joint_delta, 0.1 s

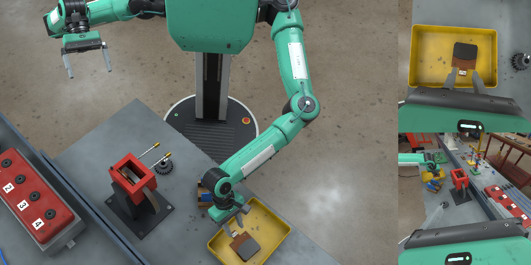R joints -4 68 42 142 -95 75 3, 441 -358 375, 77 36 -53, 53 -82 22, 110. L joints 74 14 -81 60 -133 87 91, 793 143 64, 32 32 -89, 69 -72 -1, 38. Torso joints 625. Base. Camera 1219 79 1228, -56 -7 -83, -11 99 0

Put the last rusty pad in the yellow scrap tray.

L524507504547516512456500 B500500500
